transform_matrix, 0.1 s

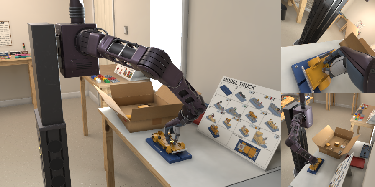R 334 -338 56, 0 0 -100, -46 89 0, 9, tips 13 28 105, 20 48 105, 6 51 105, -8 34 51, -17 32 46. Base. Camera -217 -1262 575, 39 88 -28, 91 -41 -1
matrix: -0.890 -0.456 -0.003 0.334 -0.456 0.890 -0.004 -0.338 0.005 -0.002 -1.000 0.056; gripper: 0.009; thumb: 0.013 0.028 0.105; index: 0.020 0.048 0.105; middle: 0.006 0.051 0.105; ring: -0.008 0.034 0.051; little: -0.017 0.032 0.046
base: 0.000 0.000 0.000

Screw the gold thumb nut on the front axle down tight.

matrix: -0.998 -0.062 0.002 0.334 -0.062 0.998 0.004 -0.338 -0.002 0.004 -1.000 0.056; gripper: 0.000; thumb: 0.014 0.040 0.101; index: 0.018 0.042 0.103; middle: 0.005 0.044 0.102; ring: -0.008 0.034 0.049; little: -0.017 0.033 0.045
